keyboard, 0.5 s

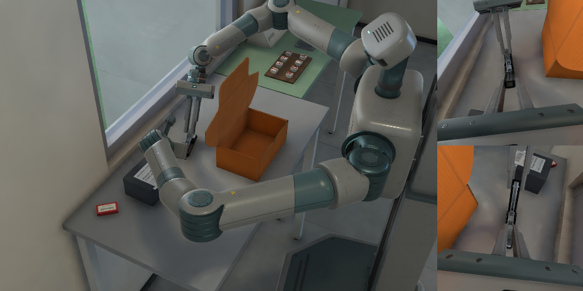R -98 1172 1418, -14 81 -57, -97 0 25, 13. L -131 1159 1289, 17 71 68, 97 0 -25, 26. Base. Camera 1236, 0 66 75, 100 0 0

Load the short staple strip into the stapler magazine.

R> f14 w2 e1 x3 L> x5
